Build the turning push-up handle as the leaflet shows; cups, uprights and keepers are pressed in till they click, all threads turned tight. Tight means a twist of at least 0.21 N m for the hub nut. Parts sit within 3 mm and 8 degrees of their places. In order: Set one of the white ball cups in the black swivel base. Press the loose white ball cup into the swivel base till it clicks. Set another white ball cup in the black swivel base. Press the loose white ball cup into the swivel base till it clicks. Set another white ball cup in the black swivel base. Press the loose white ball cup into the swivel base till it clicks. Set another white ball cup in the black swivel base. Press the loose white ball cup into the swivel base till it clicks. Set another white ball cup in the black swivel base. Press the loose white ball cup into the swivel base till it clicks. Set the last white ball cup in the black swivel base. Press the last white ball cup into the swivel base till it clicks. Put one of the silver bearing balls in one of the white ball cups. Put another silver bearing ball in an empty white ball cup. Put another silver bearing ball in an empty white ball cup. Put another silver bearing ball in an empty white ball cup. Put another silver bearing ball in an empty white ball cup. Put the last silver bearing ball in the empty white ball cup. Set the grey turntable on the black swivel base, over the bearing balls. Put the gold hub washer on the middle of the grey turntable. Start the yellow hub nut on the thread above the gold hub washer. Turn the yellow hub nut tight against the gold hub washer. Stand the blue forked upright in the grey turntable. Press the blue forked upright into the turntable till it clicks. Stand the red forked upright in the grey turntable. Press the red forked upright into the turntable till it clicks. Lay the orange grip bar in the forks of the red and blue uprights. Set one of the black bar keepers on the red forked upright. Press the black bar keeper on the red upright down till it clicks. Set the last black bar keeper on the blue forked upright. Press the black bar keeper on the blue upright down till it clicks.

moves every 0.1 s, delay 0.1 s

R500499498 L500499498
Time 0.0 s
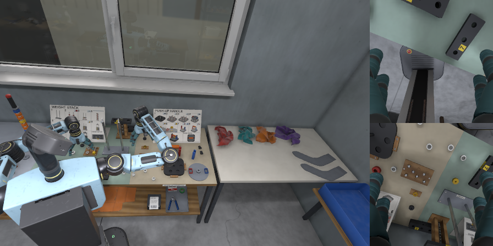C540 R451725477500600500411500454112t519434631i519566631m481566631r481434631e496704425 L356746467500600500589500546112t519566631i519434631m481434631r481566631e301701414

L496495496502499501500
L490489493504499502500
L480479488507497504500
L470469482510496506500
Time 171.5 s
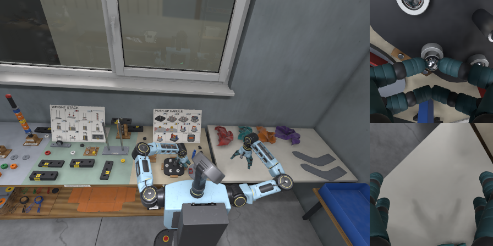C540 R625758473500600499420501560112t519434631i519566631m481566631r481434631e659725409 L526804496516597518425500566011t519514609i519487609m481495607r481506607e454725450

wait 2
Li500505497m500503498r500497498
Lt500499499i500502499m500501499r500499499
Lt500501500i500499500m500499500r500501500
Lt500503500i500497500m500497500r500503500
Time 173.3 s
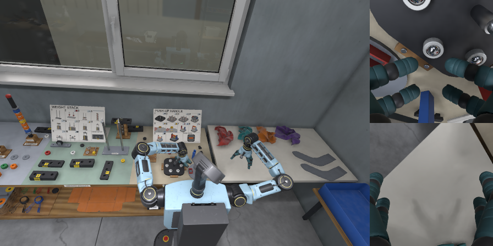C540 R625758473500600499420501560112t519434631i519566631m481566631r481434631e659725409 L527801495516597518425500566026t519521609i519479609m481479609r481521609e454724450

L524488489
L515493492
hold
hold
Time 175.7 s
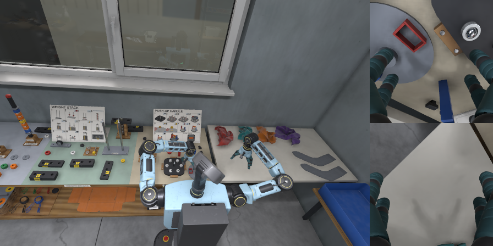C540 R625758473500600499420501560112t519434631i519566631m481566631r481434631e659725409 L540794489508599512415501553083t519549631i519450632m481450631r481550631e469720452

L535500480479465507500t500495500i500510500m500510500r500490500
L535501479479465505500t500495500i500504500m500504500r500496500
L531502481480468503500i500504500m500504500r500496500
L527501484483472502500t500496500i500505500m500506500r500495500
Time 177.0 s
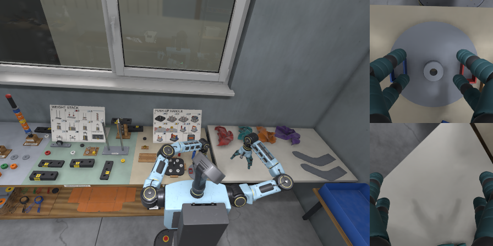C540 R625758473500600499420500560112t519434631i519566631m481566631r481434631e659725409 L557794478502597476400500492059t519538631i519462631m481462631r481538631e491728452

L497513499
L497519498t500495500i500505500m500505500r500495500
L497521498t500495500i500505500m500505500r500495500
L498518499t500499500i500502500m500502500r500498500
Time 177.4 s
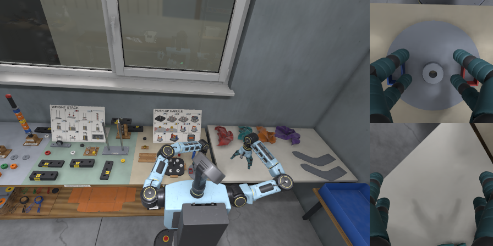C540 R625758473500600499420500560112t519434631i519566631m481566631r481434631e659725409 L557797478502597476400500492050t519533631i519466631m481466631r481534631e491729453

L498513499t500495500i500508499m500508499r500492499
Lt500498500i500503500m500503500r500497500
Lt500494499i500508499m500508499r500492499
Lt500501500i500499500m500499500r500501500
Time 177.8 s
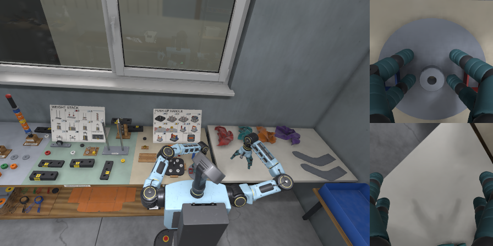C540 R625758473500600499420500560112t519434631i519566631m481566631r481434631e659725409 L556802478502597476400500492040t519528631i519472631m481472631r481528631e491732453

Lt500501500
hold
Lt500501500
Lt500494500i500506500m500506500r500494500
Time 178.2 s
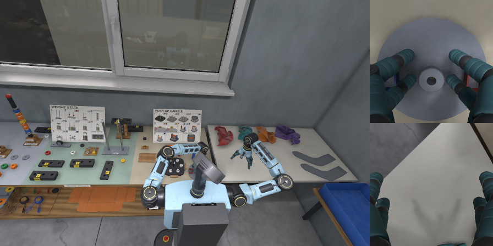C540 R625758473500600499420500560112t519434631i519566631m481566631r481434631e659725409 L556803478502597476400500492041t519529631i519472631m481472631r481528631e491732453

L499500499t500488500i500512500m500512500r500488500
L499501499t500488500i500512500m500512500
Lt500497500i500503500m500501500r500499500
Lt500501499i500502499m500506498r500494498
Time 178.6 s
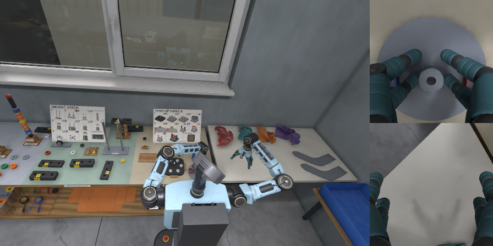C540 R625758473500600499420500560112t519434631i519566631m481566631r481434631e659725409 L556803478502597476400500492019t519517631i519482631m481476632r481524632e491732453

L499499499t500499498i500505497m500511496r500489496
L500495499t500496497i500508496m500514495r500486495
L500490499t500497499r500487496
L499485499m500513496r500487496
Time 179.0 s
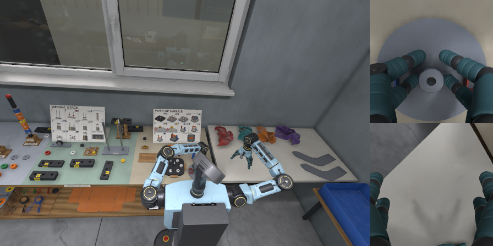C540 R625758473500600499420501560112t519434631i519566631m481566631r481434631e659725409 L556802478502597476400500492011t519516628i519488628m481477631r481524631e491731453

L499487498i500501500
L499491498
hold
hold
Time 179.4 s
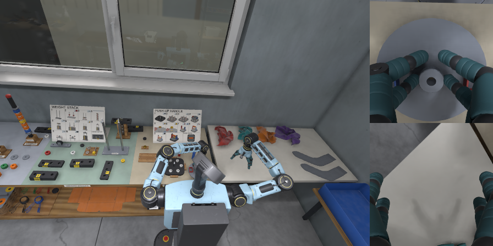C540 R625758473500600499420500560112t519434631i519566631m481566631r481434631e659725409 L556799478502597476400500492010t519515629i519489628m481477631r481524631e490730453

hold
hold
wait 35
L499489499
L497479500
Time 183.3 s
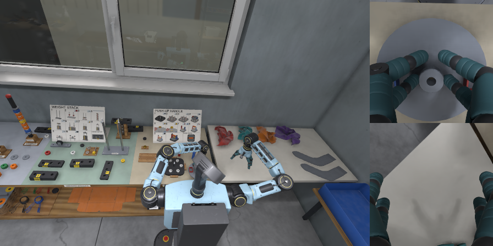C540 R625758473500600499420501560112t519434631i519566631m481566631r481434631e659725409 L556798478502597476400500492010t519515629i519489628m481477631r481524631e490729453

L490466501
L480460502
L462461504
L445468507500501500500
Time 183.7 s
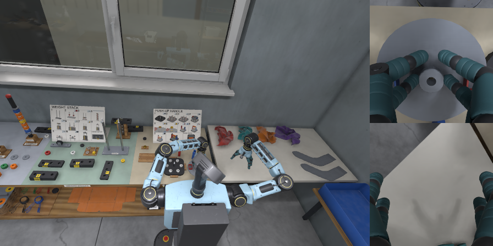C540 R625758473500600499420500560112t519434631i519566631m481566631r481434631e659725409 L552788479502597476400501492010t519515629i519489628m481477631r481524631e485723453

L431477509
L425485510
L423490510
L424494510499501501500
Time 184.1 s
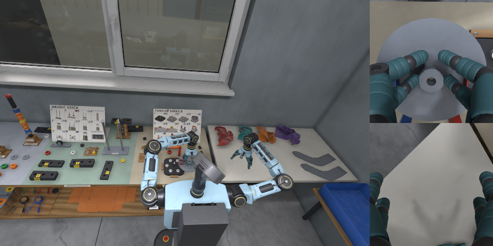C540 R625758473500600499420500560112t519434631i519566631m481566631r481434631e659725409 L530782483503597477400501493010t519515629i519489628m481477631r481524631e466719452

L432497508
L442501507
L459506504
L474509502
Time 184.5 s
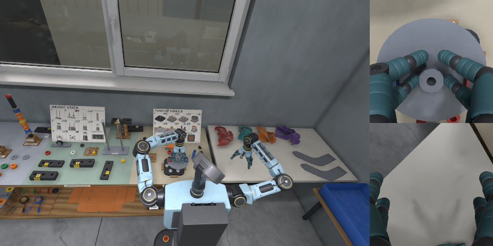C540 R625758473500600499420500560112t519434631i519566631m481566631r481434631e659725409 L511782486502597476400501494010t519515629i519489628m481477631r481524631e453719448

L487508501
L494505500
hold
L498500499
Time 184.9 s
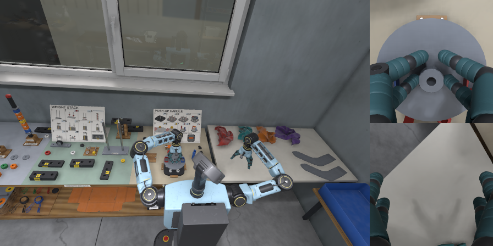C540 R625758473500600499420500560112t519434631i519566631m481566631r481434631e659725409 L508784486502597475400500494010t519515629i519489628m481477631r481524631e451720448

hold
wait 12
L500503499500501500500
L501507499
L501510499500502500500
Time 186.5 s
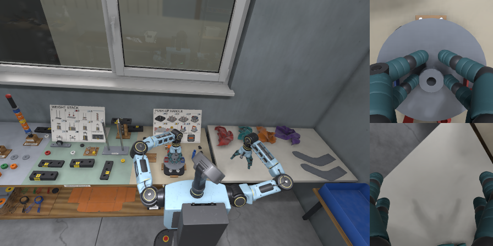C540 R625758473500600499420501560112t519434631i519566631m481566631r481434631e659725409 L508784486501597475400500494010t519515629i519489628m481477631r481524631e451720448

L500511499
L500511499
L500511499
L500509499
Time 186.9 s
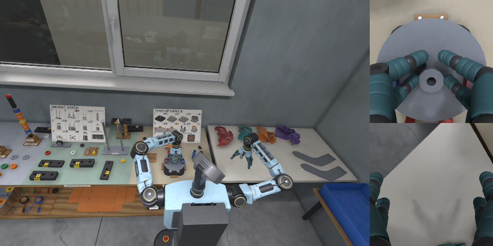C540 R625758473500600499420501560112t519434631i519566631m481566631r481434631e659725409 L508788486501597475400500496010t519515629i519489628m481477631r481524631e452722449

L499508499
L499507499
L499507499
L499508499
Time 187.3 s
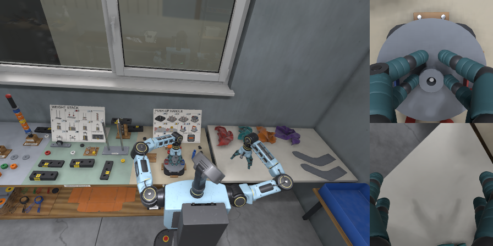C540 R625758473500600499420500560112t519434631i519566631m481566631r481434631e659725409 L508791486501597475400500496010t519515629i519489628m481477631r481524631e452723449

L499509499
L499509499
L500509499
L500507499
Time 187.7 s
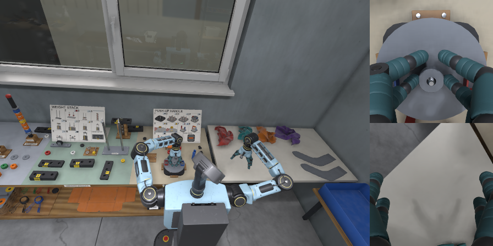C540 R625758473500600499420500560112t519434631i519566631m481566631r481434631e659725409 L508794486501597475400500496010t519515629i519489628m481477631r481524631e452725450

L499505499
L499503499
hold
hold
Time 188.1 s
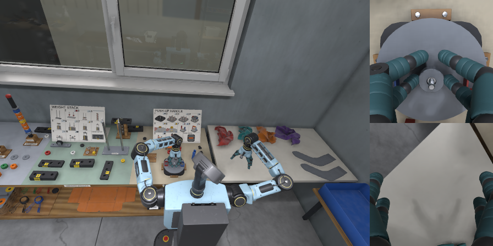C540 R625758473500600499420500560112t519434631i519566631m481566631r481434631e659725409 L508796486501597475400500496010t519515629i519489628m481477631r481524631e452725450

hold
hold
hold
hold
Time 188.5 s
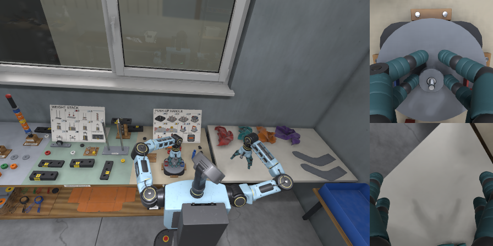C540 R625758473500600499420501560112t519434631i519566631m481566631r481434631e659725409 L508796486501597475400500496010t519515629i519489628m481477631r481524631e452725450

hold
hold
L499498499m500512496r500488496
L499497499t500506501i500493502m500505498r500495498
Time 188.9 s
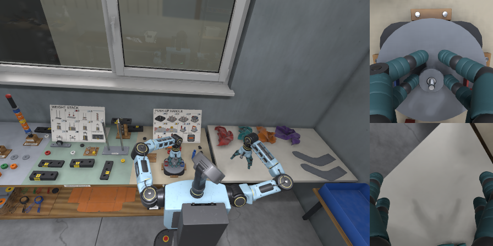C540 R625758473500600499420501560112t519434631i519566631m481566631r481434631e659725409 L508796486501597475400500496010t519515629i519489628m481477631r481524631e452725450

L499494499t500515502i500482503m500494500r500505500
L499491499t500518502i500478503m500489500r500511500
L500486499i500483502m500488500r500511500
L499480499t500507500m500492500
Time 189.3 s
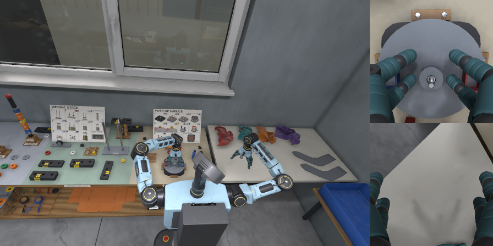C540 R625758473500600499420500560112t519434631i519566631m481566631r481434631e659725409 L508794486501597475400500496047t519533631i519469631m481468631r481532631e452724449

L496474502501500500500m500497500r500503500
L491470506502500500500t500501500i500498500
L477475516506500500500
L463483527510499500500
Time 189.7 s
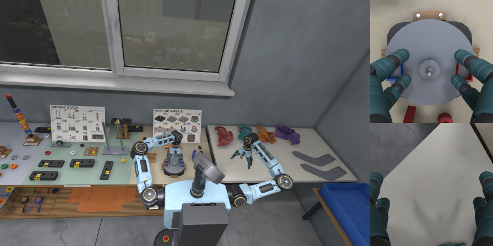C540 R625758473500600499420500560112t519434631i519566631m481566631r481434631e659725409 L507787488501597477400500496053t519535631i519466631m481465631r481535631e451722449

L450494537514499501500
L443502542516499501500
L440508545516500502500
L439511545517500502500
